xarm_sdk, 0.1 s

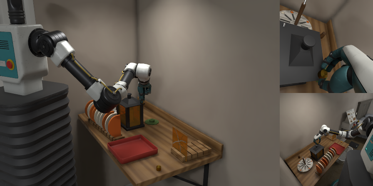R 461 -375 173, -1 -1 -100, 90 45 -1, 23, tips 15 28 124, 23 65 125, 6 65 125, -10 41 61, -21 39 56. Base. Camera -804 -1035 666, 84 45 -30, 47 -88 -1
arm.set_servo_cartesian([461.3, -375.1, 173.3, -179.4, 0.4, 116.5])
arm.set_gripper_position(202)
arm.move_thumb(14.6, 27.6, 124.4)
arm.move_index(23.5, 65.5, 124.9)
arm.move_middle(5.7, 65.3, 124.7)
arm.move_ring(-10.0, 40.7, 60.8)
arm.move_little(-21.5, 39.4, 55.9)
base.move(0.0, 0.0, 0.0)

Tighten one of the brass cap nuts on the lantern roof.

arm.set_servo_cartesian([461.6, -374.8, 174.2, -179.6, -0.2, 141.7])
arm.set_gripper_position(203)
arm.move_thumb(14.6, 27.9, 124.4)
arm.move_index(23.5, 65.6, 124.9)
arm.move_middle(6.7, 66.3, 125.7)
arm.move_ring(-10.0, 40.7, 62.3)
arm.move_little(-21.5, 38.9, 58.9)
base.move(-0.1, 0.0, 0.0)
